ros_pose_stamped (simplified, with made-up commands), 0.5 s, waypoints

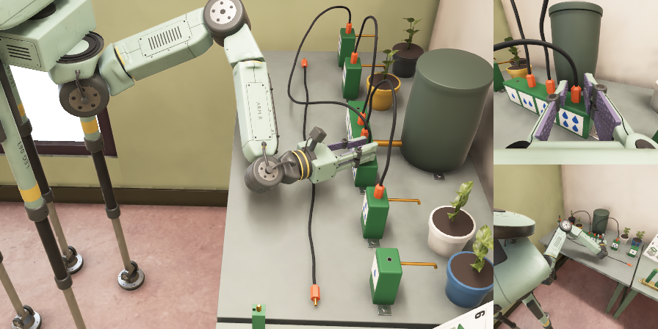R 866 84 97, 73 69 -5, 69 -73 0, 28. Base. Camera 939 -894 905, -25 70 -67, 95 33 -1
pose: {position: {x: 0.8656, y: 0.0843, z: 0.0968}, orientation: {x: -0.674, y: -0.268, z: -0.640, w: 0.254}}
gripper: {position: 0.0275}
base: {forward: 0.0000, left: 0.0000, turn_left: 0.000}

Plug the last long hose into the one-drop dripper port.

pose: {position: {x: 0.8195, y: 0.0148, z: 0.1436}, orientation: {x: -0.742, y: -0.442, z: -0.496, w: 0.094}}
gripper: {position: 0.0303}
